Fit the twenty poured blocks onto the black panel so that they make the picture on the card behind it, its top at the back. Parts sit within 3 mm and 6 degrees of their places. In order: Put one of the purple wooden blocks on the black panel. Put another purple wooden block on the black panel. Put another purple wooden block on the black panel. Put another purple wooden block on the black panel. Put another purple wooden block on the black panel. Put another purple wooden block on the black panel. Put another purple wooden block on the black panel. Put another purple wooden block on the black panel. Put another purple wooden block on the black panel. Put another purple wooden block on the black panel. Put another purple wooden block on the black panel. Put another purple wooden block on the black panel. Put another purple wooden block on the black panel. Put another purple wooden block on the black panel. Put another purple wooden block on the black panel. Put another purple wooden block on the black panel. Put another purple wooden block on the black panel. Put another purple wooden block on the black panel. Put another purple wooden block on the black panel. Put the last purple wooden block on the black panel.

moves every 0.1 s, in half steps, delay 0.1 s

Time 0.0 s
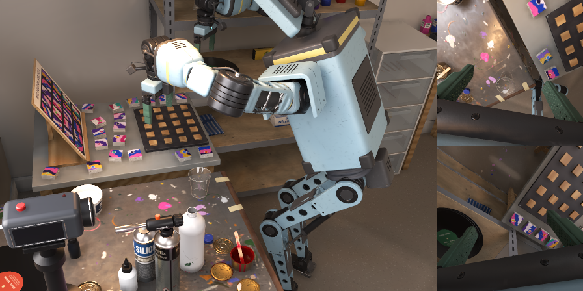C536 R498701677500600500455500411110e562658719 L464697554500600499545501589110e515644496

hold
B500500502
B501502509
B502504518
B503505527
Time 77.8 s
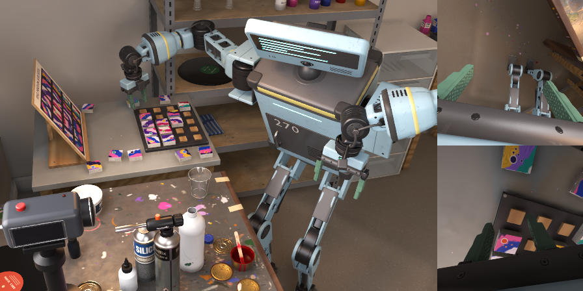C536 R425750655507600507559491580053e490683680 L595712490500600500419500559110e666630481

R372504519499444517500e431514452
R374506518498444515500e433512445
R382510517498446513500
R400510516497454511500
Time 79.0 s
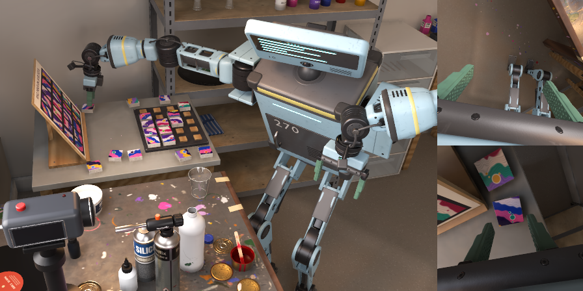C536 R381753661486599499495500600053e464688654 L595712490500600500419500559110e666630482

R498512499
R495526497
R495534497
R498534499501500502480
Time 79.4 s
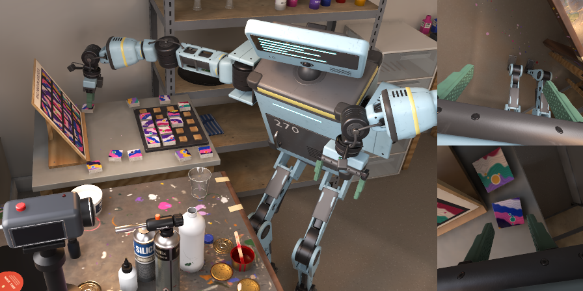C536 R380756660486599499495500600053e464689652 L595712490500600500419500559110e666630481

R500524500
hold
R500506500
R500504500
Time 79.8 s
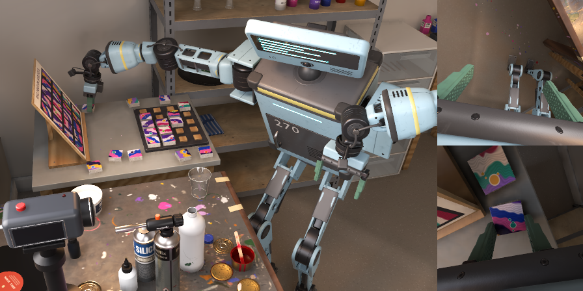C536 R380760660485599499495500600045e463690651 L595712490500600500419500559110e666630482

R500488500
R500464500
R516456497499490498500
R538464495499474498500
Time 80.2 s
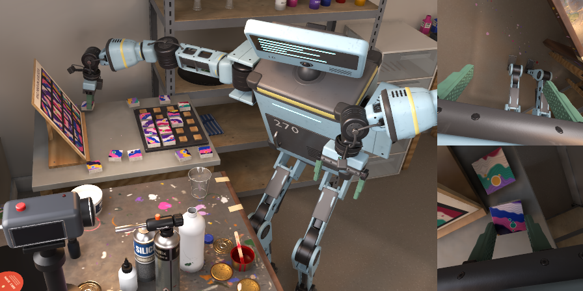C536 R380755660486599499494500600045e464689652 L595712490500600500419500559110e666630481

R560478490500458500500e561494582 Le500498500
R576488487500446500500e574502584
R587494484500438500500e576504577
R601494481499428498500e580500570
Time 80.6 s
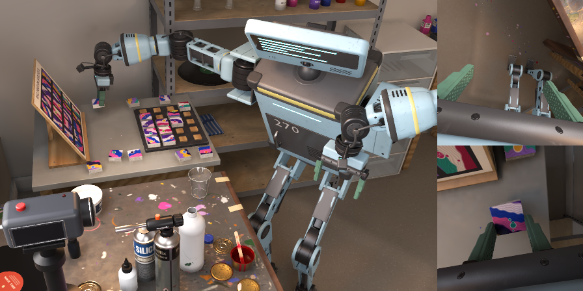C536 R394751658486599495462499592045e476688668 L595712490500600500419500559110e666630482

R617494479499416498500e590500567
R627496478499410498500e596500560
R629496477499408498500e591500550
R628500475499408496500e583498539
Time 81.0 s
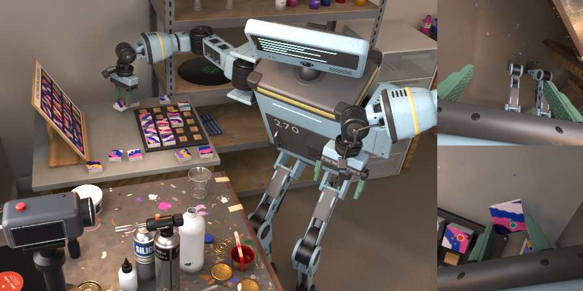C536 R422750653492599488411498545045e500688685 L595712490500600500419500559110e666630482

R626504476499410496500e583496533
R617508479499418498500e570498523
R601506481499428498500e564498518
R574504488499446498500e543498510
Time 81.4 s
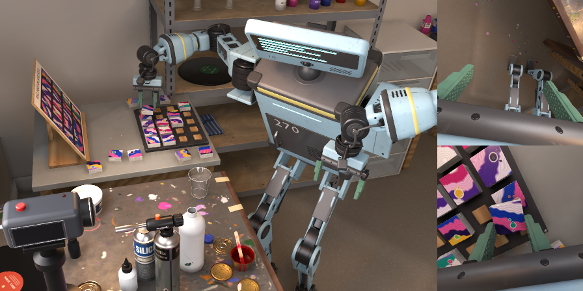C536 R447751649500599486401499487045e516687691 L595712490500600500419500559110e666630481

R542506493499468496500
R518504497499486498500
hold
R502500499
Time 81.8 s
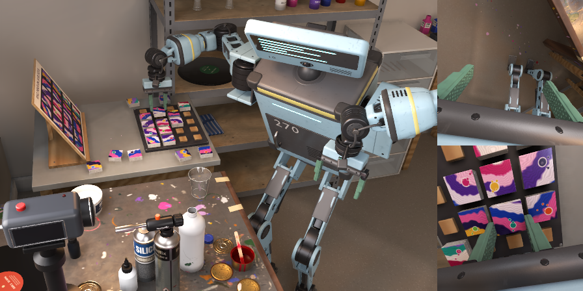C536 R453751648503599486404499472045e519687692 L595712490500600500419500559110e666630482

hold
hold
R501506502
R502514501
R502518501
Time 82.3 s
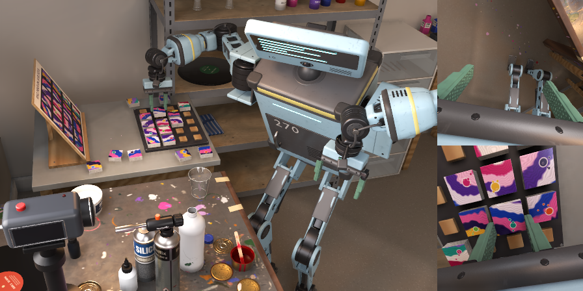C536 R453752648503599486404499472045e519687692 L595712490500600500419500559110e666630482

R500518500
R500518500
R500518500
hold
